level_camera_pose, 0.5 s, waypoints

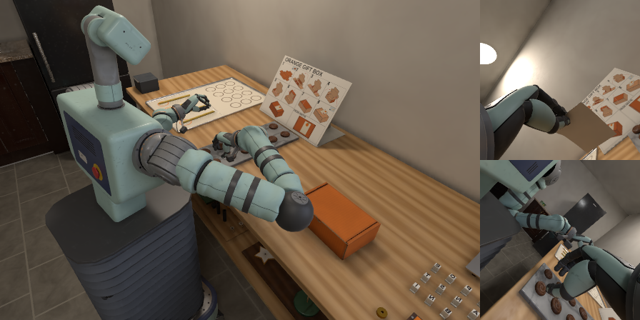R -72 614 854, -25 93 28, -60 -38 71, 25, tips 13 21 104, 17 58 105, 4 58 105. L -132 565 1111, 70 45 55, -36 89 -28, 0, tips 13 -34 104, 17 -41 105, 4 -43 104. Base. Camera 757, 0 61 79, 100 0 0
R482654463475593528440462571025t500500500i500500500m500500500 L467641528570545555464589472000t500500500i500500500m500500500 B500500500

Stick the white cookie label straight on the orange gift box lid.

R482653464475593528440463571025m500499500 Lt503484493i499511496m500504497 B468344446
